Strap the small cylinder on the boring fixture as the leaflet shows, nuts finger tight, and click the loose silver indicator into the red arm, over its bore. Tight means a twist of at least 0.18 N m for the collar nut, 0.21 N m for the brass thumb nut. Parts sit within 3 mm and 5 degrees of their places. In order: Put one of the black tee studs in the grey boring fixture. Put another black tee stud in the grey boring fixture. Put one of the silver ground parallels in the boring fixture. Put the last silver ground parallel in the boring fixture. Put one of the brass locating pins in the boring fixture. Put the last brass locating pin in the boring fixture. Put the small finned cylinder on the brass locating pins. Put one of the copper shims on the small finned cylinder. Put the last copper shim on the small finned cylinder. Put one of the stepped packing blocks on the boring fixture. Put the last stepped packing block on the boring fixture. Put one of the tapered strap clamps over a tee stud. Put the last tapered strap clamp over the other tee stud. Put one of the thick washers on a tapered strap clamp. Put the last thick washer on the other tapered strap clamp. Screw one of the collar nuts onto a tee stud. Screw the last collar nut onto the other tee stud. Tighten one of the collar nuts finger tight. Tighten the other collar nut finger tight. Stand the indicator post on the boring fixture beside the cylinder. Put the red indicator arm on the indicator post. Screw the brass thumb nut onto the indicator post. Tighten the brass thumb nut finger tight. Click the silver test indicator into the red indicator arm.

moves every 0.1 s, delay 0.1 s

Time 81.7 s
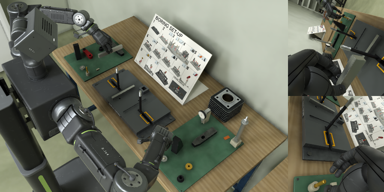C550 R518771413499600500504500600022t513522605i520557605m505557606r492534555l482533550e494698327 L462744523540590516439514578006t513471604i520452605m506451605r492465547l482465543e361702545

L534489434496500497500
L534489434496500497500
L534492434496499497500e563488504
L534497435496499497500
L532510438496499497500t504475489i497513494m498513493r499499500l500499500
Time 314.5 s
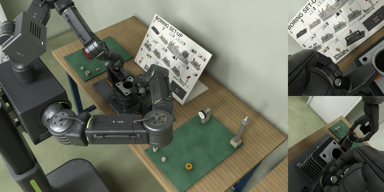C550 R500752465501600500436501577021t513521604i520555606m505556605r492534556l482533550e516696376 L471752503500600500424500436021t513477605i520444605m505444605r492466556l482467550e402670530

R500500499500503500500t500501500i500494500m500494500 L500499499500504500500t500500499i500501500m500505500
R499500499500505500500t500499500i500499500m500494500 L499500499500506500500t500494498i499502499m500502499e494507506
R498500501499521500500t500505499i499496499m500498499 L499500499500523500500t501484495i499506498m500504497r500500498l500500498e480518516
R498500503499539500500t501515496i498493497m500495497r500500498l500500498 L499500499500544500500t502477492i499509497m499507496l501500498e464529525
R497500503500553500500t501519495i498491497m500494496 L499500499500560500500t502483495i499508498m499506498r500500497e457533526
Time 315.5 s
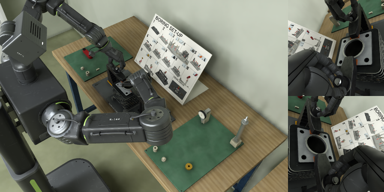C550 R499752466499600498524502597014t512524604i520550605m504553605r492534552l483533547e514687374 L471752503498600501407498536015t513474604i520446605m504447604r492466551l482467546e386684540

R499498501501561499500e502496538 L500499499498568498500t502479492r500500498l500500498
R499498501501564499500i498491497m500489495r500500498l500500498e496482553 L499498498498573499500
R499498501501566499500e486462566 L499498497497568499500r500500498l500499498
R499498500500567499500e473446574 L499498497497550499500
R499498499500562498500t504520493r500501498l500501499e464444572
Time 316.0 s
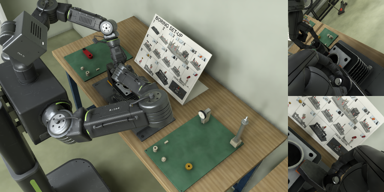C550 R499752466497600500588502548014t511525604i520549605m504553605r492533549l482533544e511678392 L472752503500600500466500594015t514474604i520445605m504448604r492467549l482467544e394698541

R499497499499545498500 Lm501507497r500499499l500499499
hold
hold
hold
Rt504519493m500487494r499501499l500501499 Lt499479492r499499499l500499500
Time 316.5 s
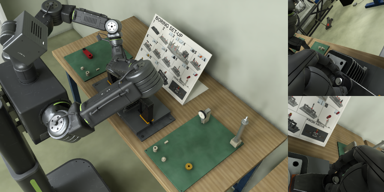C550 R500752466499600500599501511014t512525604i520550605m504554606r492534548l482534543e504668405 L472752503500600499476501597015t514474604i520445605m505448604r492466548l482466543e396699540

hold
hold
R498498499500499500500t503518494i498492497m500489495r500501500e496494502 L498499498501499500500t500481493i499511496m500506497r500499500
R498498499500497500500t501508498i499496499m500495498e495492502 L498499498501497501500t500492498i499505499m500503499
R498498498500495500500t500499500i500501500m500501500r500499500e496492500 L498499498501495501500t501500500i500499500m500499500r500501500
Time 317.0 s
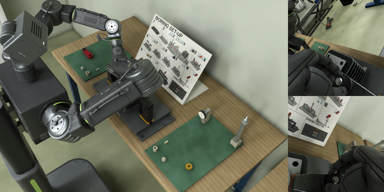C550 R500752466499600500599501512014t513525604i520550605m504554606r491536547l482535542e503667405 L472752503500600499475501597015t513474604i520445605m505448604r492464547l482465543e396699540

R499498498500494500500r500499500 L498499498501494501500t501501500r500501500
R499499498500493500500t500498500i500501500m500501500 L498499498500493500500t501501500i500498500m500498500
R499499499500490500500t500498500i500502500m500501500 L498499499500490500500t501501500i500498500m500498500
R500500499500474500500t500496500i500504500m500503500 L498499499500474500500t501503500i500496500m500496500
R499500499500456500500t500494500i500509500m500506499r500500502l500499501e518516458 L499500499501456500500t500506500i500495500m500493500r500500503l500501501e474485504
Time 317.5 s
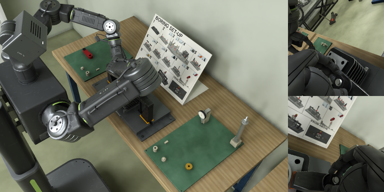C550 R499752466499600499597501524020t513522604i520553605m504557606r492535547l482535542e503666403 L471752503500600500463500593022t513478605i520442605m505445605r492465547l482465543e394698541

R499500499500442500500m501505499r500499505l500498504e527533439 L499500499501442500500t500506500i500497500r500501503l501502503
R499500498501435500500m501503500r500499504l500499503e527542432 L499498498500436499500t500504500r500501506l501502505
R501499497501435500500l501499505e520540436 L499498497499435499500t500501500m500499501l500501503e483465496
R501500497501436500500r500500502e513535445 L499498497499437499500e492477497
R501499498501437500500l501499503 L499498497499438498500r500500502l500500501
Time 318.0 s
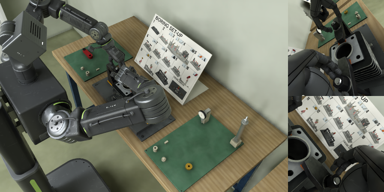C550 R499752466499600497550503587031t513517604i520561605m505562606r492534552l482533548e512678381 L471753503498600501407498537031t513483605i520439605m505439605r492466553l482467547e385687541

R500499500502437500500r500500502e504519473 L500498499499438498500r500500502
R501498501503437500500r500500502l500500501e506529481 L501497499500437497500l500500501
R501498502503436501500l500500501e510543491 L502498500500435497500l500500501e537494490
R501498501503434502500r500500502 L502498499501433498500l500500501e551480480
R500498500502432502500 L501498499501431499500l500500501e561460466
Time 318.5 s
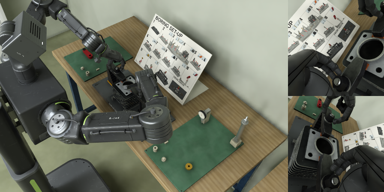C550 R500752466502600497469504595032t513517604i520561605m505562606r492534555l482533550e515689374 L471752503499600498410499457031t513483605i520439605m505439606r492466555l482467549e393684538

R498498500502436503500 L500498499502436499500e561450456
R497498500502453503500 L499497501503453499500l501500501
R497498500502473502500
hold
hold
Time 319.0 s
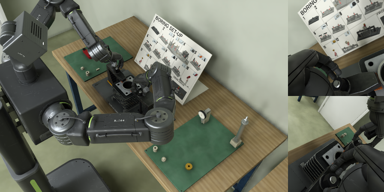C550 R500752466500600500421500562032t513517604i520561605m505562606r492534556l482532550e516697381 L471752503501600500449501414031t513483605i520439605m505439606r492466555l482467550e409672527

hold
hold
R500500498500501500500 L498500499500501501500e501495497
R501500497 L498500499499502501500t500497500i500503500m500503500e501492495
R501499497500498500500 L498500499499503501500t500494500i500505500m500506500e500489494
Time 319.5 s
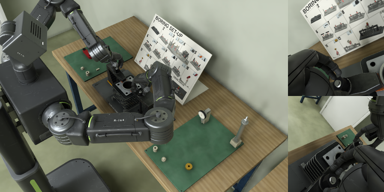C550 R500752466500600500422500562032t513517604i520561605m505562606r492534556l482532550e516697380 L471752503500600500449500414030t513482605i520440605m505440606r492466555l482467550e409671526

R500499497500495500500t500502501i500497500m500496500 Li500505500e500490494
Rt500504501i500494500m500494500 L498499500500502501500t500495500i500505500m500506500
Rm500494500 L498499500500502500500t500495500i500505500m500506500
R499500500500500500500t500505500i500494500m500494500 L499499500500502500500t499500500i500505500m500501500
Rt500506500i500494500m500494500 L499500500500505500500t500496498i500502499m500503498
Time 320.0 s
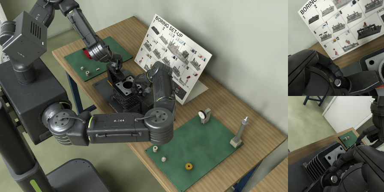C550 R500752465500600500419500559022t513521605i520555606m505555606r492534556l482532550e516698381 L471752503500600500446499416019t513478605i520446606m505446606r492466555l482467550e409668525

R499499500500502500500t500506500i500494500m500494500 L499500500500516500500t501487496i499505498m500507497r500500498l500500499
R499499500500505500500t500502499i500498499m500498499 L499500499500528500500t502478493i498509497m500511496l500500498
R498499501500515499500t501510497i499496498m500495497r500500499l500500499 L499499499500539500500t502477492i498511496m499511495r500500497e468514523
R497500502500526499500t502519493i498492497m499491495r500500497l500500498 L499499499500545500500l500500498e462523528
R497499502500536500500t502524491i498490496m499489494l501500498 L499499499500547499500t501486496i499509498m500508497r500500498l501500498e460527528
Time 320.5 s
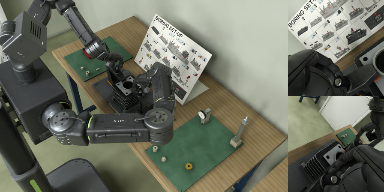C550 R500752466501600499430501572016t513523604i520551605m505552605r492534554l482533549e516697379 L471752503499600500417499445015t514475604i520446605m504448605r492467553l482467547e401671531

R497499501501541500500t502523492m499489495l501500498 L499499499500548499500i499509497m501507497r500500498e461528525
R498498501501544500500i498491497r500500498l501501498 L499499499500548499500t498486495r500500498l500500498e465524520
R498498501501545500500r500500498 L499499498500549500500t498484495i499512496r500500498l500500498e471522515
R499498500501545500500r500500498l500500498 L499499497499549500500t498482494i498513496m500508497r500500498
R499498500502543500500 L499499497499548499500t498481493i498515495m500508496r500500498l500499498
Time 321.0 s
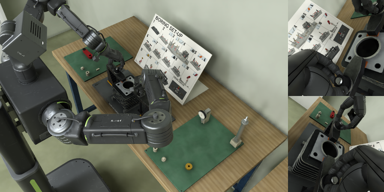C550 R500752466500600498481502598015t513523605i520550605m504551605r492533551l483533546e514689373 L471752504498600501400498505015t516474604i519444606m504449605r492467550l482467545e388680538

R498498500502536500500m500491496r500500498l500500498 L500499497499540499500t497481493r500499498
R498498499501528500500 L500499496499530498500
R498498499501521500500 L499498496499522499500t496481493l500499499
R499499498500493500500t502523491r500501498l500501499 L498499498500492500500e502499499
L498499498t495481492m501507497r499499499
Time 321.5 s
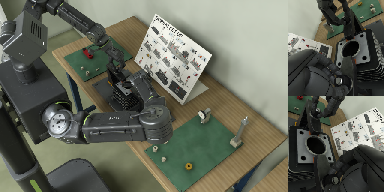C550 R499752466500600499506501600014t513524604i519550605m504552605r492534549l482534544e513685373 L471752504499600501405499532014t516474604i519444605m504449605r492466548l482465543e385682539

hold
hold
Rt500521493m500489496r500501499l500501499
R499499500500504499500t499515496i499494498m501492497 Lt496481493m500507497r500499500
R499499500500517499500 L498499498500500501500
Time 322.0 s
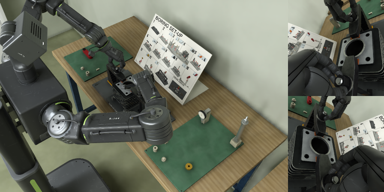C550 R500752466500600499499501600015t513524604i520551605m504552605r492535547l482535543e513685373 L471752504500600501403499523015t514474604i520445605m505449605r491465547l482465543e385681539

R499498500500530499500r499501499
R499498500501540499500t500518494m500491497
R499498501501545499500t502521493i499493498m499490496
R499498501502546499500t503522492i499492497m499488495
R499498501502547499500t504522492
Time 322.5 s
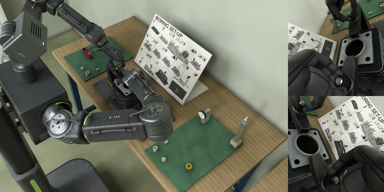C550 R500752466500600499550501587014t510524604i520550605m505553606r491536547l482535543e514685377 L471752504499600502403499523015t513474604i520445605m505449605r491464547l482465543e386681539

R499498500501547499500e500494537
R499498500501547500500t505522492m499487494e493479545
R499498500500546500500e486465550
R499498499500546499500e478457555 Lt496481493
R499498499499547499500e471455557
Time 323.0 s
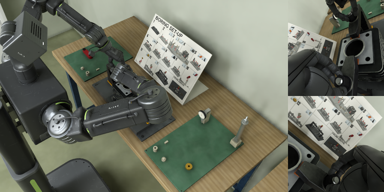C550 R500752466499600500588501548014t511524604i520549604m505553606r491536547l482535543e511677393 L471752504499600502403499523015t513474604i520445605m505449605r491464547l482465543e386681539

R499498499499542499500e470461551
R499498499499530499500
hold
hold
hold
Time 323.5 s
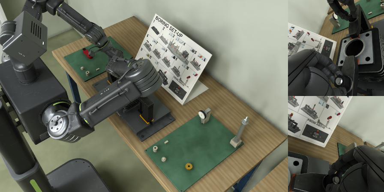C550 R500752466500600499599500512013t511525604i520549604m505554606r491536547l482535543e503668406 L471752504499600501403499523015t512474604i520445605m505449605r491464547l482465543e386681539

Rt506521492
hold
R499498499500499500500t503513496i499496499m500491497
R499498499500498500500t499502500i500499500m500498500e497495500
R499498499501496500500t498499500i500501500m500501500e496493499
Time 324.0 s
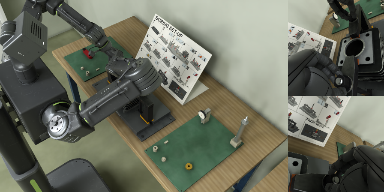C550 R500752466500600499599500512015t512525604i520550605m505554606r491536547l482535543e503667406 L471752504499600501403499523015t512474604i520445605m505449605r491464547l482465543e386681539

R499498498500495500500t499498500i500501500m500501500e497493498
R499499498500494500500t499498499i500502499m500502499e499496497
R499499498500493500500t499498500i500502500m500502500
R499499499500486500500t500494500i500509500m500507499r500499502l500499502
R499499499500469500500t501495500m500505499r500499503l500499503
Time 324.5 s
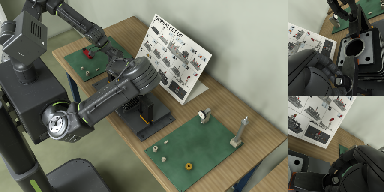C550 R500752466500600499598500521022t511521604i521554605m505558606r491536547l482535543e502665404 L471752504499600501403499523015t512474604i520445605m505449605r491464547l482465543e386680539

R498500499500451501500r500499506l500498505e523522450
R499500498500438501500t501499500m501501500r500499505l500500503e530539433
R499500497501432500500r500500502l500500503e528548428
R500499497501429500500i499501500r500500502e520546433
R500499497501430500500
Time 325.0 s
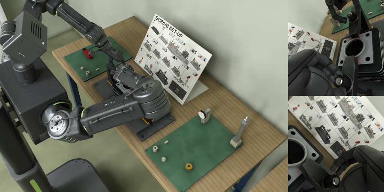C550 R499752466499600498557502582031t512517604i520560605m505562605r491534553l481534548e511676383 L471752504499600501403499523015t512474604i520445605m505449605r491464547l482465543e385681539

R501499498502433500500r500499502l501500501
R501498500503437500500r500500502e505522478
R501497502504438501500e509538487
R501497502503437501500r500500501l500499501
R500498500502434502500 Lt499481493m500506497
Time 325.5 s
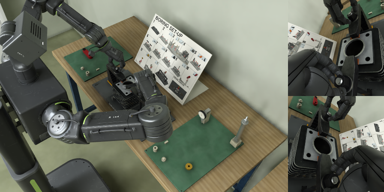C550 R500752466502600498475503597031t512517604i520561605m506562605r491534555l482534549e514688374 L471752504499600501403499523015t512474604i520445605m505449605r491464547l482465543e386681539

R499498500502432502500
R497497500503445503500
R497497500502464503500
hold
R498499499
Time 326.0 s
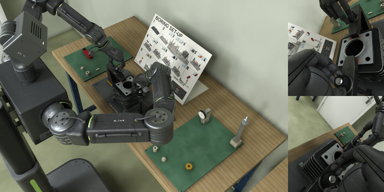C550 R500752466500600500422500562031t512517604i520561605m506562605r491534555l482533550e516698380 L471752504499600501403499523015t512474604i520445605m504449605r491464547l482465543e386680539

hold
hold
R499500497500501499500
R499500496 Li498516494
R499500496501498499500
R499499497501494500500t501502501i500499501m500497500
